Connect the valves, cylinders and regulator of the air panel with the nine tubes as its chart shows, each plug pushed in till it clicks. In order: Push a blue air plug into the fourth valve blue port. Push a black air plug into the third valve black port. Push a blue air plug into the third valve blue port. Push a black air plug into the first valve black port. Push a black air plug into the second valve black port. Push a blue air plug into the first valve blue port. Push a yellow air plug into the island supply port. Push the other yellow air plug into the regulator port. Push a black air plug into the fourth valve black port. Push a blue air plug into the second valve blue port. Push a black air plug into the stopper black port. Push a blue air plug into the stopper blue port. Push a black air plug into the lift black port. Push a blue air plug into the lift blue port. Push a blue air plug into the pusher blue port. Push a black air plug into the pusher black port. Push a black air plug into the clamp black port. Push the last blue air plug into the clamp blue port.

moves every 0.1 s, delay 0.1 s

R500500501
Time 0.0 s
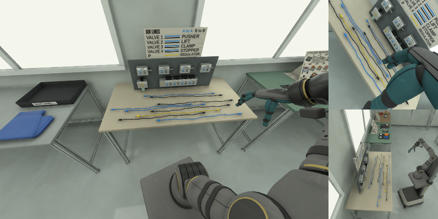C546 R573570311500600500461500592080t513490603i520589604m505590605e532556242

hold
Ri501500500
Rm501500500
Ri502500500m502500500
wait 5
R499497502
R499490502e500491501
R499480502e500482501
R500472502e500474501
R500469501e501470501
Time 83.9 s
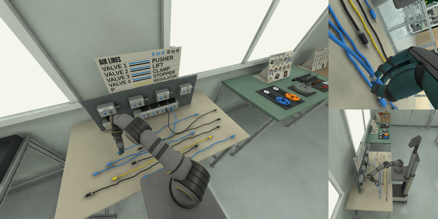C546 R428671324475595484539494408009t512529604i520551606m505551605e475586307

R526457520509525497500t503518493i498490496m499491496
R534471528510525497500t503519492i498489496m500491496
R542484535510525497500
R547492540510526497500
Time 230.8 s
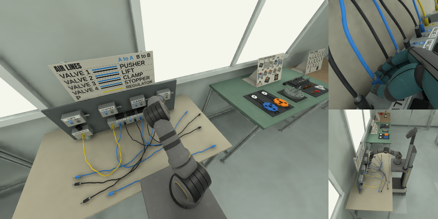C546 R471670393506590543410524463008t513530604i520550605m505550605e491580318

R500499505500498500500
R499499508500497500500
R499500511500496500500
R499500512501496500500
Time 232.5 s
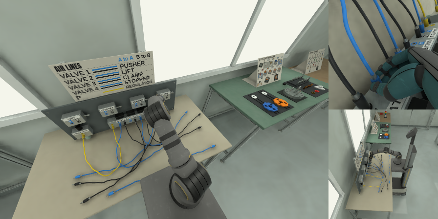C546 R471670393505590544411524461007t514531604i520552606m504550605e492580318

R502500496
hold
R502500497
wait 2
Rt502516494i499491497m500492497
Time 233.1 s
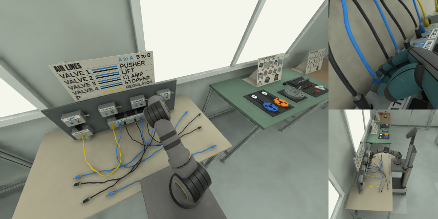C547 R471670393505590544411524461008t513531604i520552606m504551605e492580318

Rt501500500i500499500m500499500
Rt500499500i500501500m500501500
Rt500499500i500502500m500502500
Rt501499500i500502500m500502500
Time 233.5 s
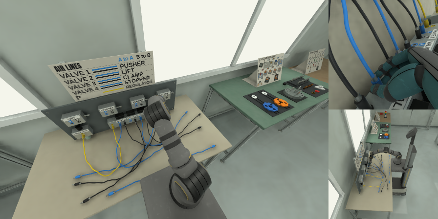C546 R471670392506590544411524461012t513528604i520553606m504552605e492579318

Rt501498500i500503500m500502500
Rt500493500i500504500m501506500
hold
Rt499496500i500501499m501502500
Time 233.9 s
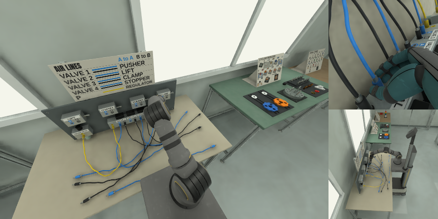C546 R471670392506590544411524461022t513522604i520558606m504557605e492579318

hold
R500498499m501500500
R500496497
R501490492e497492492
R503484485
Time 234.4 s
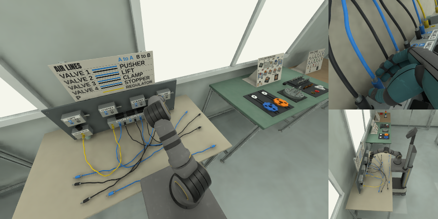C546 R471669391506590544411524461023t513522604i520557605m505557605e492578317

R504477477499499500500
R505472468499497500500
R502471460498493500500
R496475452497487500500
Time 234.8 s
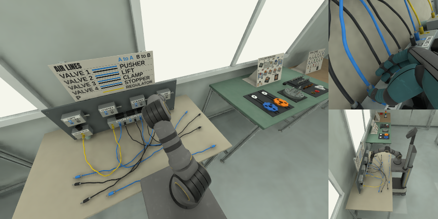C546 R472663385505590544412524460023t513522604i520557605m505557605e493570310

R487482444495482501500
R479489437494478501500
R475495432493476501500
R473498429493474501500e502485474
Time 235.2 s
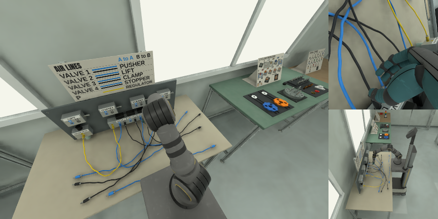C546 R468657368497592540420522444023t513522604i520557605m505557605e495562302

R472499428493474501500e501487475
R471499428493474501500
R471499428493474501500
R471500429493474501500
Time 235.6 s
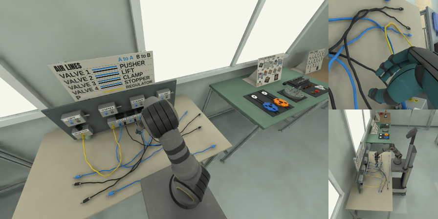C546 R458657343485594530440516422023t513522604i520557605m505557605e496558294

R471500429493474501500
R472500429493475501500
R472500429493475501500
R472499429493475501500
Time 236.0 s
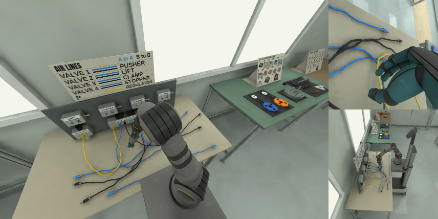C546 R450657324478595521460510409023t513522604i520557605m505557605e496556289

R471499429493474501500
R471499430493474501500e487503485
R471499430493474501500
R471500430493475501500
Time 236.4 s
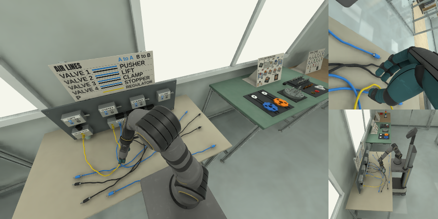C546 R440657302474596507486504401023t513522604i520557605m505557605e493556284

R472502431493475501500
R472504434493475501500
R476515442493475502500
R481531455494475502500
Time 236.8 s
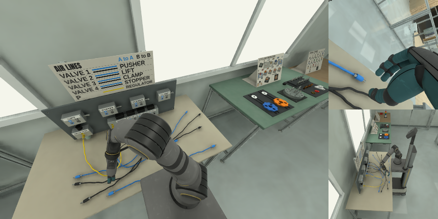C546 R431658281473596494512497401023t513522604i520557605m505557605e486560281

R487545469494478502500e458536502
R492554482495481501500e459541508
R496551491496487501500e468537514
R499540496e479528517
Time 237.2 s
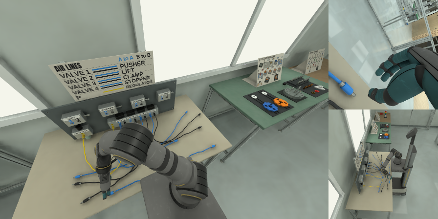C546 R427671271475595482535491407023t513522604i520557605m505557605e474571283

R500525499e490517514
R501513500
hold
hold
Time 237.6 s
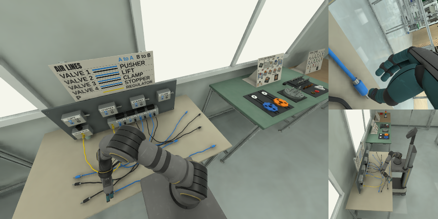C546 R427679270475595479539490408023t513522604i520557605m505557605e472575287

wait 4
R501499501500499500500
hold
R501500502
hold
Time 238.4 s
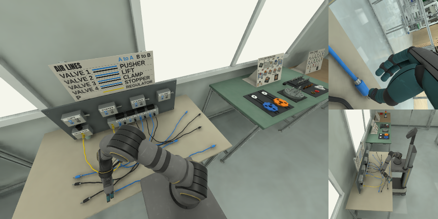C546 R427679270475595479540490409023t513522604i520557605m505557605e471575287

hold
hold
hold
R501503501500501500500
R501507502e500504510
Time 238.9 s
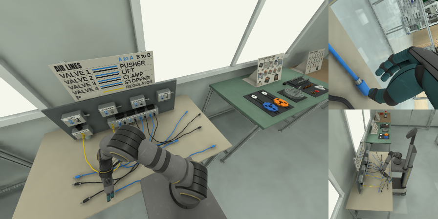C546 R427680270475595479540490409023t513522604i520557605m505557605e471576287

R501513503500501501500e499508515
R500517503500501501500e498512519
R500517503e497512516
R500514502
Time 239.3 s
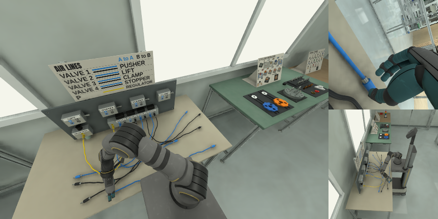C546 R427685271474595480539491408023t513522604i520557605m505557605e471579291

R501509501
hold
hold
R501500501
